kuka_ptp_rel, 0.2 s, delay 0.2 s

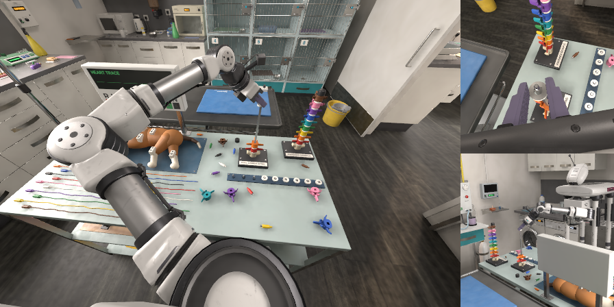R joints -62 107 77 99 55 57 22, 802 -54 318, 36 -61 -71, -86 -51 1, 25. Torso joints 632. Base. Camera 249 8 604, 69 7 -72, 10 -100 0

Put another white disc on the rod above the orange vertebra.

PTP_REL {A1 -0.31, A2 -3.02, A3 4.12, A4 2.15, A5 3.52, A6 -3.71, A7 0.49}
GRIP(0.0)
